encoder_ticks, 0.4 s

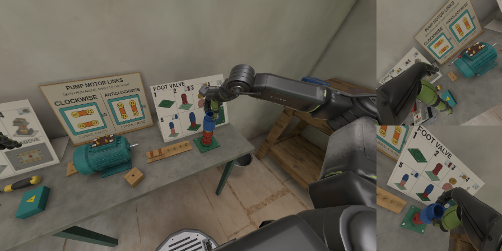R joints 99 64 -87 117 -111 76 -124, 489 -259 197, 0 0 -100, 100 -1 0, 35, tips 15 22 124, 24 72 125, 6 72 125, -10 43 56, -22 42 51. L joints 3 100 18 121 89 -72 36, 407 371 260, 0 0 -100, -100 0 0, 96, tips 15 12 123, 21 -106 124, 4 -106 125, -13 -107 122, -28 -104 102. Torso joints 364. Base. Head -18 43. Camera 100 -26 539, 70 -23 -68, -31 -95 0
3178,2775,1056,3376,782,2914,632,35,15,22,124,24,72,125,6,72,125,-10,43,56,-22,42,51,2086,3190,2251,3421,3064,1233,2452,96,15,12,123,21,-106,124,4,-106,125,-13,-107,122,-28,-104,102,364,0,0,2048,1841,2533

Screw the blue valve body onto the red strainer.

3166,2777,1051,3384,768,2905,642,20,17,50,115,22,57,121,6,58,120,-11,44,55,-21,42,50,2086,3190,2251,3421,3064,1233,2452,96,15,12,123,21,-106,124,4,-106,125,-13,-107,122,-28,-104,102,364,0,0,2048,1842,2533
